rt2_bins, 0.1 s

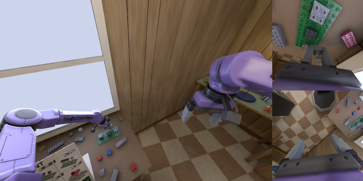R 373 -200 489, 0 0 -100, 0 100 0, 94. L 534 300 63, 23 -20 -95, 66 75 0, 31. Base. Camera 136 12 795, 78 10 -61, 13 -99 0

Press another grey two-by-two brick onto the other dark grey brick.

0 128 128 128 128 128 128 0 121 128 125 128 129 121 202 128 128 128
